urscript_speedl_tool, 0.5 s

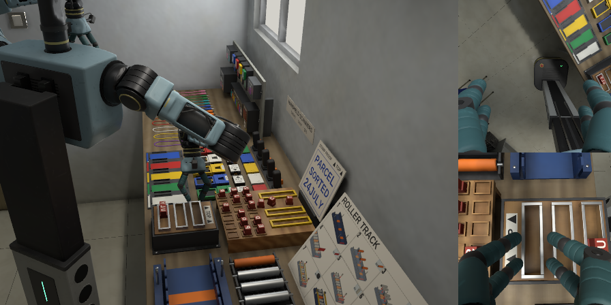R -100 834 1183, 7 89 -45, -98 -1 -17, 29, tips 19 -23 131, 19 23 131, -19 23 131, -19 -23 131. L -511 447 1473, 0 100 0, 91 0 -42, 112, tips 19 66 131, 19 -66 131, -19 -66 131, -19 66 131. Base. Camera 911, 1 49 87, 100 -2 0

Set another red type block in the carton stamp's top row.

speedl(in_tool([-0.040, -0.204, -0.014, 0.01, 0.00, -0.01]), a=5) # right
rq_move(188) # right
set_thumb([0.000, 0.000, 0.000]) # right
set_index([0.000, 0.000, 0.000]) # right
set_middle([0.000, 0.000, 0.000]) # right
set_ring([0.000, 0.000, 0.000]) # right
speedl(in_tool([0.000, 0.000, 0.000, 0.00, 0.00, 0.00]), a=5) # left
rq_move(0) # left
set_thumb([0.000, 0.000, 0.000]) # left
set_index([0.000, 0.000, 0.000]) # left
set_middle([0.000, 0.000, 0.000]) # left
set_ring([0.000, 0.000, 0.000]) # left
set_base([0.000, 0.000, 0.000])
